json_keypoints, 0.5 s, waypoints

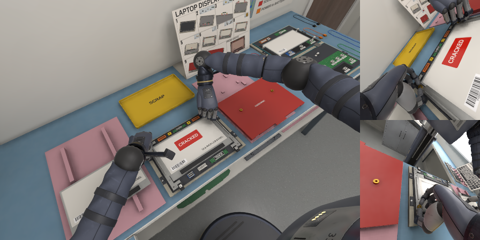R 542 -157 1, -5 3 -100, -88 48 6, 2, tips 17 34 106, 19 58 107, 6 44 69, -10 41 61, -22 40 55. L 553 121 1, 5 -4 -100, -84 53 -6, 2, tips 17 -34 106, 18 -58 107, 6 -43 69, -10 -41 62, -22 -40 56. Base. Camera 216 185 634, 50 -30 -82, -57 -82 -5
{"right": {"points": [548.6, -159.6, 120.5, 552.0, -161.8, 0.1, 532.7, -151.2, 1.4], "thumb": [17.4, 33.7, 106.0], "index": [18.7, 57.9, 107.2], "middle": [6.2, 43.6, 68.7], "ring": [-9.8, 40.9, 60.9], "little": [-21.6, 39.6, 55.5]}, "left": {"points": [547.2, 125.7, 120.9, 544.1, 127.3, 0.5, 562.5, 115.6, 1.8], "thumb": [17.2, -33.8, 105.7], "index": [18.5, -57.8, 107.0], "middle": [6.1, -43.5, 69.3], "ring": [-10.1, -40.7, 61.9], "little": [-21.5, -39.8, 56.2]}, "base": [0.0, 0.0, 0.000]}

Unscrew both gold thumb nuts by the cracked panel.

{"right": {"points": [546.9, -165.6, 123.0, 548.4, -170.1, 2.5, 541.5, -146.4, 4.0], "thumb": [17.3, 32.2, 106.1], "index": [17.6, 60.7, 107.2], "middle": [6.2, 43.5, 73.2], "ring": [-9.8, 40.9, 63.4], "little": [-21.1, 39.1, 57.5]}, "left": {"points": [552.6, 126.6, 122.3, 551.6, 132.1, 1.8, 556.8, 108.2, 3.1], "thumb": [17.1, -31.8, 106.3], "index": [18.0, -60.2, 107.6], "middle": [6.0, -43.5, 71.0], "ring": [-10.1, -40.7, 63.5], "little": [-21.5, -39.8, 57.8]}}
